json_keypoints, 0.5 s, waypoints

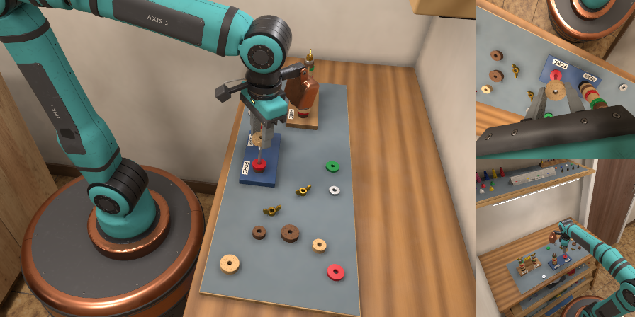R 471 -61 132, 0 0 -100, -57 82 0, 36. Camera 496 -712 712, -8 70 -71, 99 12 0
{"arm": {"points": [471.3, -60.7, 252.4, 487.3, -83.5, 132.5, 455.4, -38.0, 132.4]}}

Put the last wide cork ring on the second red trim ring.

{"arm": {"points": [471.2, -60.1, 189.1, 484.4, -78.9, 69.1, 458.2, -41.4, 69.1]}}
